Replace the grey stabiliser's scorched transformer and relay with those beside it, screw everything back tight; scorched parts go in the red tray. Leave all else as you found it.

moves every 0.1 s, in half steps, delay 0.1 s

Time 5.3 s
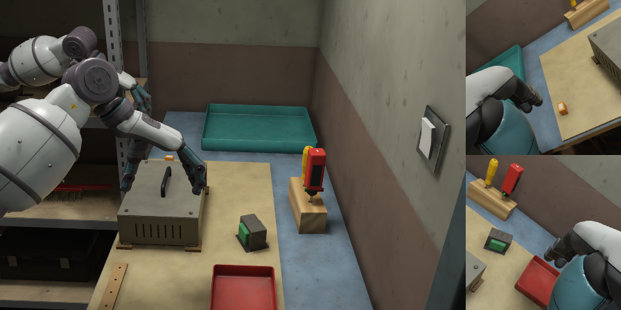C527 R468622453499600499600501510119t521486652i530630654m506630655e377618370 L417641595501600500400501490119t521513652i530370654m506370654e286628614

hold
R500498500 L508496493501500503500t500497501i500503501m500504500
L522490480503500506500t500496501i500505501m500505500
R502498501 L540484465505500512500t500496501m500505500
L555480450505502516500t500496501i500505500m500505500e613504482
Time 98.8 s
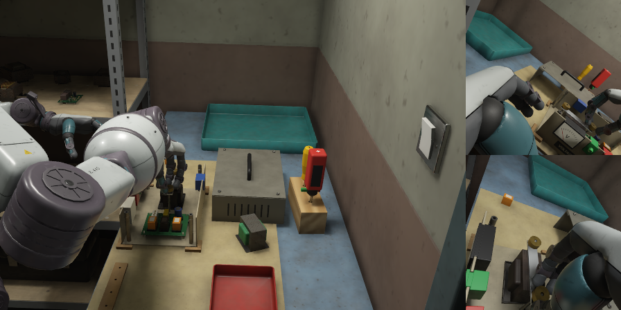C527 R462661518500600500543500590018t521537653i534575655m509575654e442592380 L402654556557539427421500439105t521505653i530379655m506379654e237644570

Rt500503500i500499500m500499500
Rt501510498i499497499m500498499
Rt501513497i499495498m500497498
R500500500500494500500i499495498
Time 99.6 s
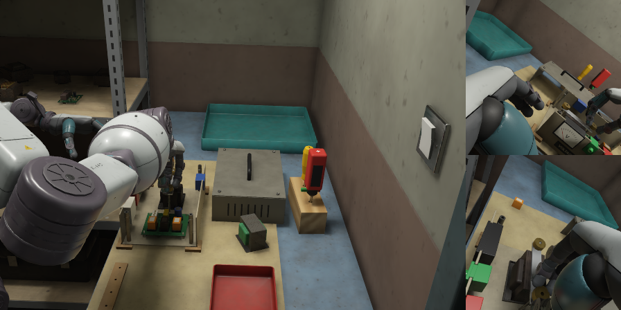C527 R462661518500600500530500595014t521539653i534574655m509574654e443590380 L402654556557539427421500439105t521505653i530379655m506379654e237644570

R500478500t501515495i498491497
R500470500500498500500t502516495m500493497
R500468500e506480497
R500474500
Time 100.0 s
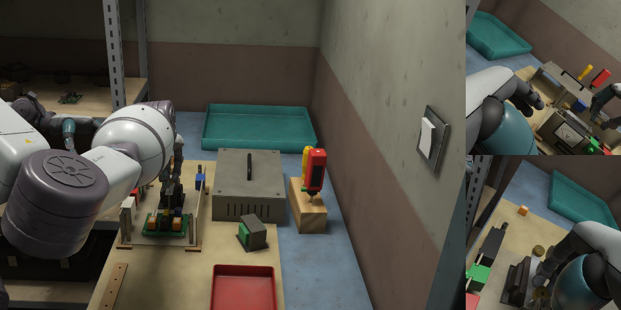C527 R462655518500600500524500597013t521539653i534573654m509573654e444587380 L402654556557539427421500439105t521505653i530379655m506379654e237644570

R500486500
hold
hold
hold
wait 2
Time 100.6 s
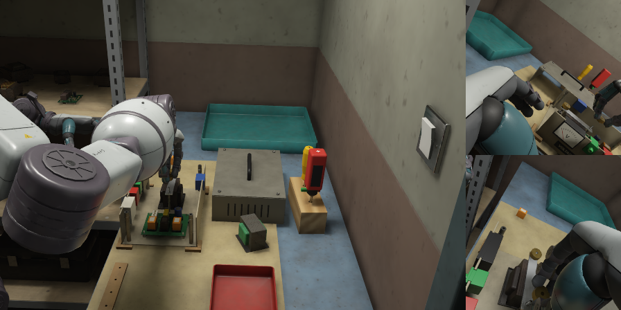C527 R462653518500600500524500597013t521539653i534573654m509573654e445584380 L402654556557539427421500439105t521505653i530379655m506379654e237644570

hold
R501500503
hold
R500500500
hold
R502500501
R512500511500506500500
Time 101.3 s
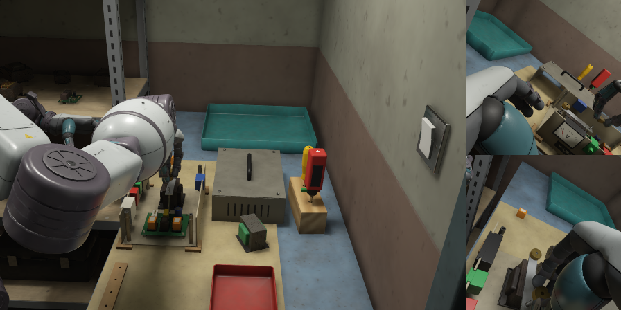C527 R462653518500600500524500597013t521539653i534573654m509573654e445584380 L402654556557539427421500439105t521505653i530379655m506379654e237644570

R527500522500512500500
R548500538500522500500
R564498554500530500500
R578498566500536500500
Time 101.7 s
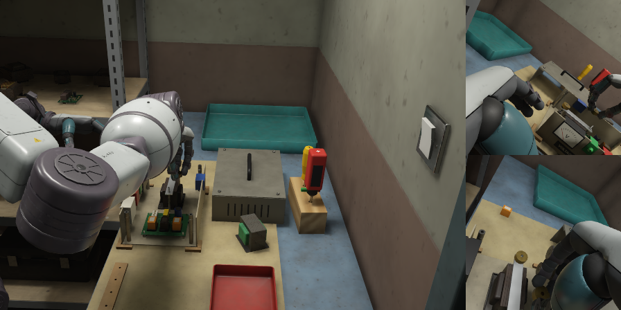C527 R469653524500600500536500593013t521539653i534573654m509573654e447588385 L402654556557539427421500439105t521505653i530379655m506379654e237644570

R587500573500540500500
R593500576501544498500e527542597
R591498575499544497500
R581498568499538497500
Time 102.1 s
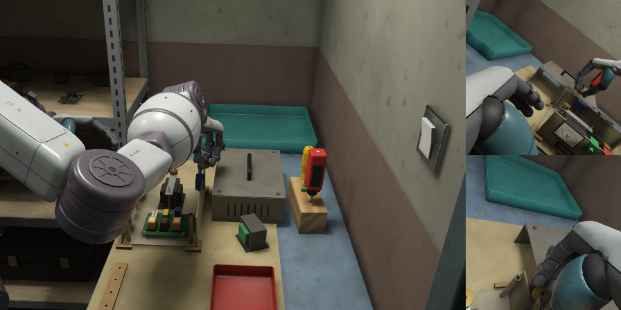C527 R488653539499600500562501579013t521539653i534573654m509573654e452598403 L402654556557539427421500439105t521505653i530379655m506379654e237644570

R566500555501530498500
R544506536501522498500
R525510521500514496500
R513516509
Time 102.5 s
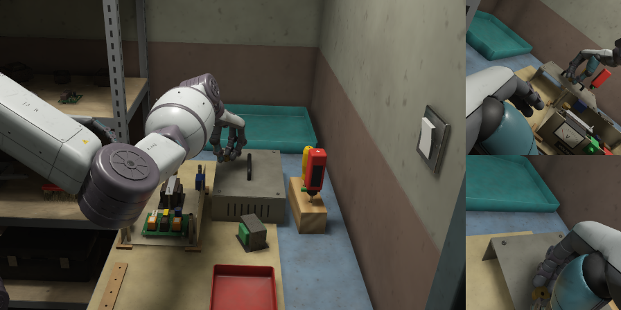C527 R501654550499600500577501564013t521539653i534573654m509573654e455603419 L402654556557539427421500439105t521505653i530379655m506379654e237644570

R505518503
R502518501500500500500
R500518500t501512497i499493498m500495498
Rt500504499i500498499m500498499
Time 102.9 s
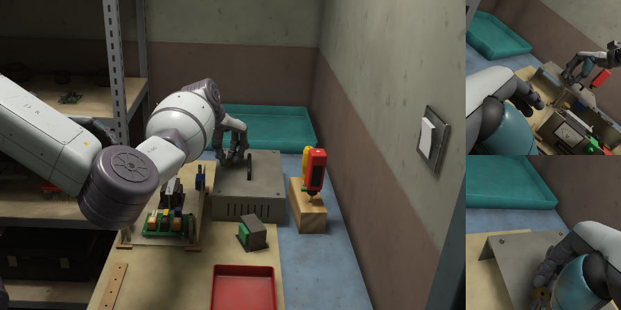C527 R502658551500600500577500563014t521539653i534573654m509573654e454605422 L402654556557539427421500439105t521505653i530379655m506379654e237644570

R500502500t500499500i500501500m500501500
hold
Rt500499500m500501500
Ri500501500m500501500
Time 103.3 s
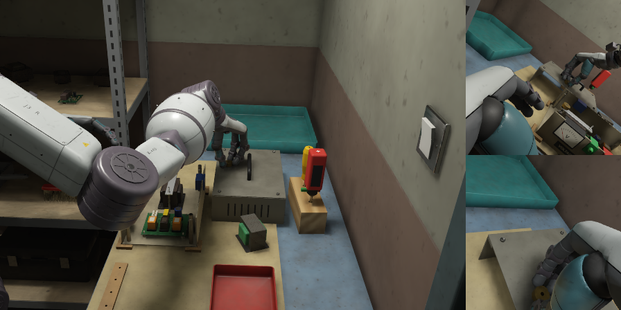C527 R502658551500600500577500563017t521537653i534575655m509574654e454606422 L402654556557539427421500439105t521505653i530379655m506379654e237644570

Rt500497500i500503500m500503500
Rt500493500i500509500m500509500
R499496502t500492500i499510500m500511500
R499482502t500496500i500507500m500507500
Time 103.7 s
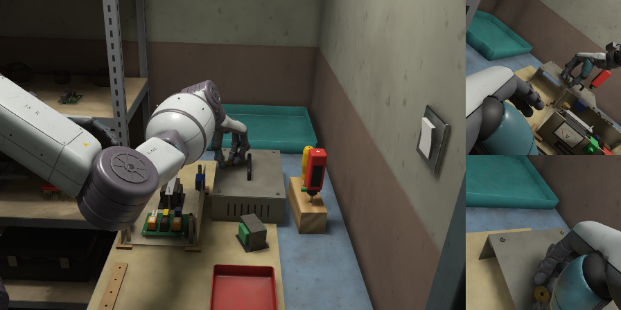C527 R502658551500600500577500563027t521533653i534580655m509580654e454606422 L402654556557539427421500439105t521505653i530379655m506379654e237644570

R496470498500502500500i500502500
R484466496502510501500t500501500e506488494
R465472492502520501500
R439482487502536501500
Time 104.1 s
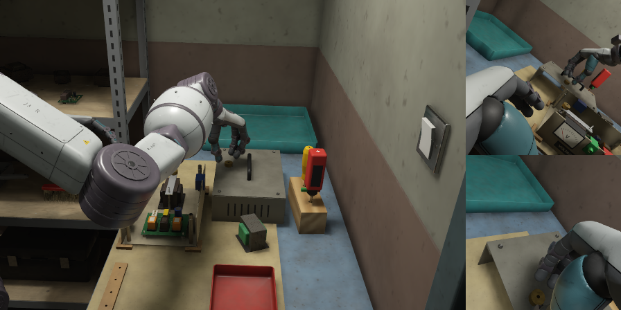C527 R500653550500600501579500561034t521530653i534585655m509585654e455604421 L402654556557539427421500439105t521505653i530379655m506379654e237644570

R418494482504548502500
R408500481505552503500
R405502482505554503500e475544520
R405502482503554504500
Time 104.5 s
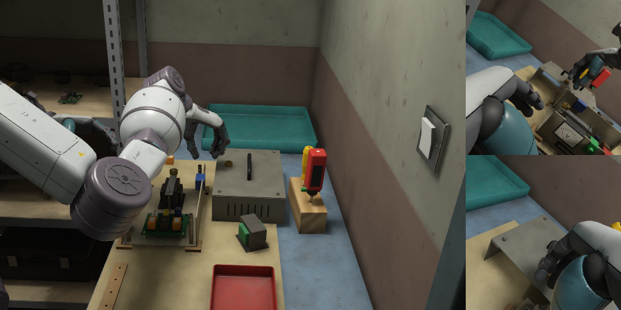C527 R482650547499600505596499528034t521531653i534585655m509585654e451611421 L402654556557539427421500439105t521505653i530379655m506379654e237644570

R409502482503552504500
R426512485501544503500
R447522489499532502500
R469530494499518502500
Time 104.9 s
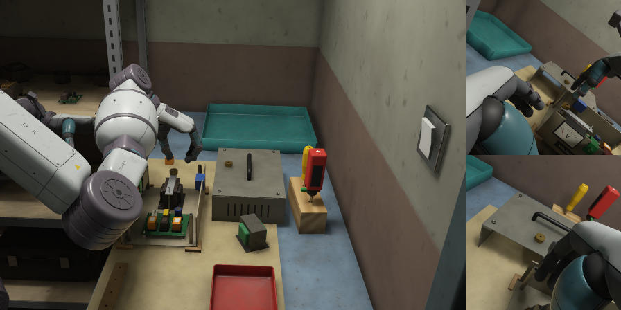C527 R465652543500600509600500493034t521531653i534585655m509585654e445621427 L402654556557539427421500439105t521505653i530379655m506379654e237644570

R488532498e493510505
R497522501
hold
hold
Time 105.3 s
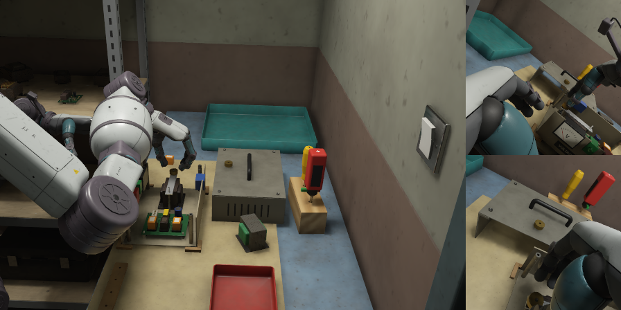C527 R462657543500600509599501488034t521531653i534585655m509585654e442625428 L402654556557539427421500439105t521505653i530379655m506379654e237644570

hold
R500512500
R500524500
R500528500
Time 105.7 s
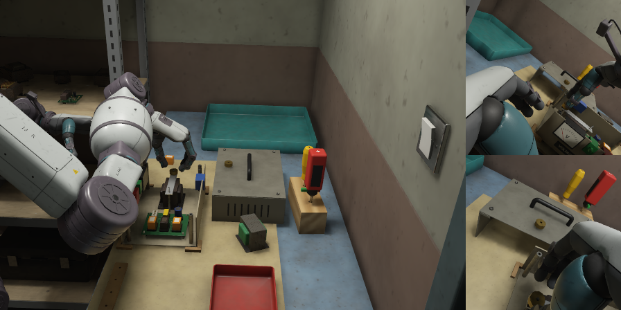C527 R462658543500600508599501488034t521531653i534585655m509585654e442625428 L402654556557539427421500439105t521505653i530379655m506379654e237644570

R500522500t500502500i500498500m500499500
R500514500t500505500i500495500m500495500
Ri500495500
Rt500504500i500495500m500495500
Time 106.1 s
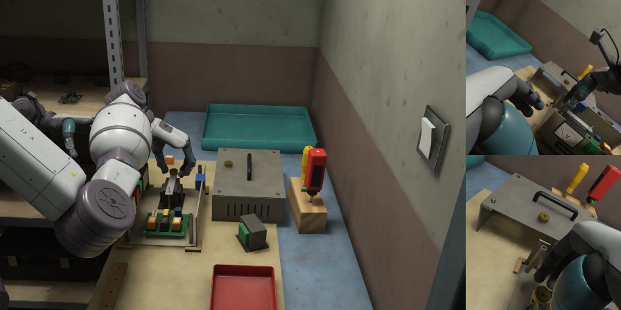C527 R462663543500600508599501488028t521534653i534581655m509582654e440626428 L402654556557539427421500439105t521505653i530379655m506379654e237644570

Rt500504500i500495500m500495500
Rt500504500i500495500m500495500
Rt500499500i500494500m500495500
Ri500494500m500495500
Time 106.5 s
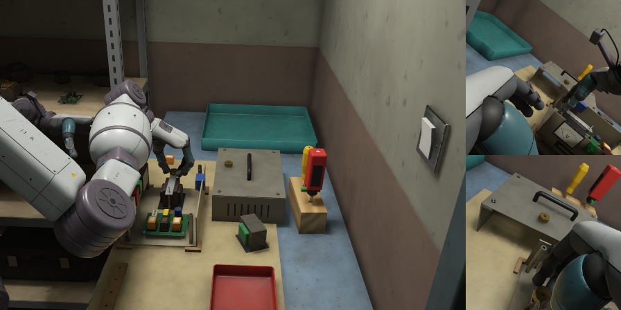C527 R462662543500600508599501488020t521537653i534576655m509577654e440626428 L402654556557539427421500439105t521505653i530379655m506379654e237644570

Ri500494500m500501500
Rt501516496i499494497m499495497
Rt503531490i497489495m499488494
Rt504535487i497486493m499485493
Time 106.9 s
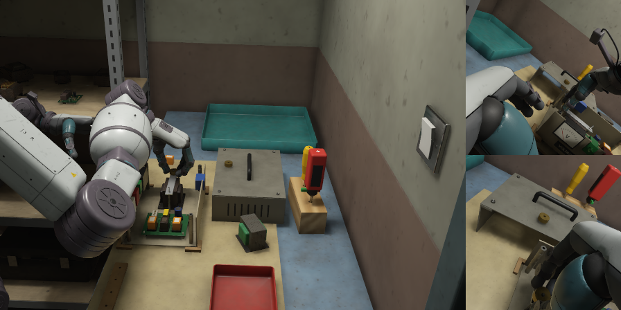C527 R462663543500600508599501488016t521537653i534572655m509575654e440626428 L402654556557539427421500439105t521505653i530379655m506379654e237644570

R501500498500496500500t503529490i497487495m499488495
R501500498500478500500t503531488i497485494m499486494
R501498498500458500500t503535486i497483493m499484493
R503500499500448500500t503536484i497482492e520456443
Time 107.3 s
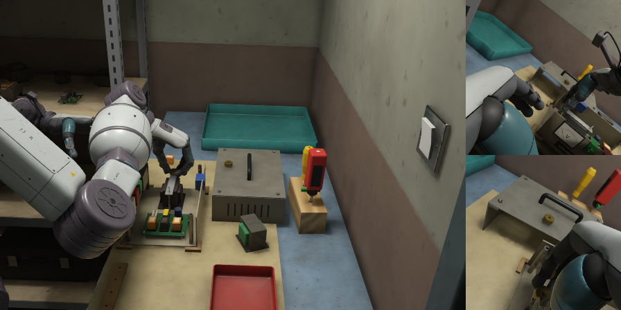C527 R462663543499600508600501499014t523539653i533573654m508574653e441625426 L402654556557539427421500439105t521505653i530379655m506379654e237644570

R503498499500444500500
R503498499500444500500t500536485i496483493
R503498499502446501500t498535485
R503498499502446501500
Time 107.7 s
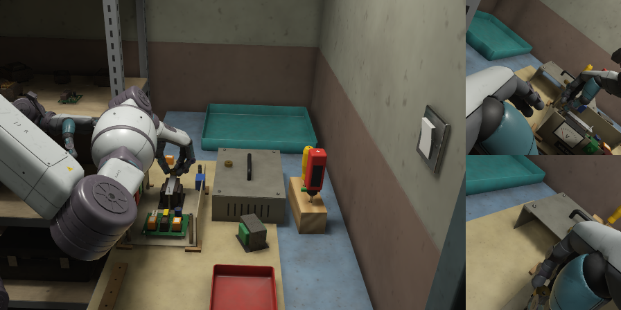C527 R462663543496600506592501538011t527541653i534572654m508572653e445616415 L402654556557539427421500439105t521505653i530379655m506379654e237644570

R502498501502446501500e518454460
R501498503502450501500t495535485i497481492m500489494
R501498503502456501500
R500496504502462501500t491534485m500492496
